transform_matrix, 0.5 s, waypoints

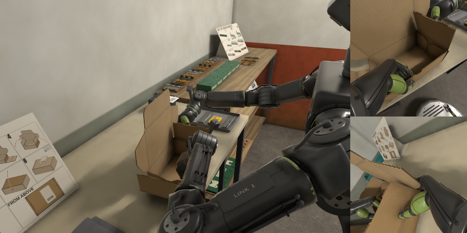R 529 -98 91, -51 80 -32, 85 41 -33, 83, tips 13 0 126, 21 97 126, 4 100 126, -13 100 122, -27 93 108. L 397 31 51, -23 -37 -90, -97 14 19, 0, tips 20 -39 124, 26 -52 124, 4 -50 123, -12 -47 120, -27 -53 109. Base. Camera 113 716 638, 42 -79 -44, -88 -47 -2
right matrix: 0.136 0.851 -0.507 0.529 0.438 0.408 0.801 -0.098 0.889 -0.331 -0.317 0.091; gripper: 0.083; thumb: 0.013 0.000 0.126; index: 0.021 0.097 0.126; middle: 0.004 0.100 0.126; ring: -0.013 0.100 0.122; little: -0.027 0.093 0.108
left matrix: -0.052 -0.972 -0.229 0.397 -0.920 0.136 -0.368 0.031 0.389 0.192 -0.901 0.051; gripper: 0.000; thumb: 0.020 -0.039 0.124; index: 0.026 -0.052 0.124; middle: 0.004 -0.050 0.123; ring: -0.012 -0.047 0.120; little: -0.027 -0.053 0.109
base: 0.000 0.000 0.000

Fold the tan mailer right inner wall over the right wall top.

right matrix: 0.205 0.924 -0.324 0.524 0.466 0.199 0.862 -0.089 0.861 -0.328 -0.389 0.086; gripper: 0.073; thumb: 0.015 0.002 0.126; index: 0.021 0.096 0.126; ring: -0.012 0.098 0.122; little: -0.028 0.100 0.105
left matrix: -0.053 -0.970 -0.237 0.393 -0.920 0.140 -0.367 0.028 0.389 0.198 -0.900 0.048; gripper: 0.001; thumb: 0.019 -0.074 0.106; index: 0.020 -0.038 0.116; middle: 0.004 -0.045 0.121; ring: -0.012 -0.047 0.119
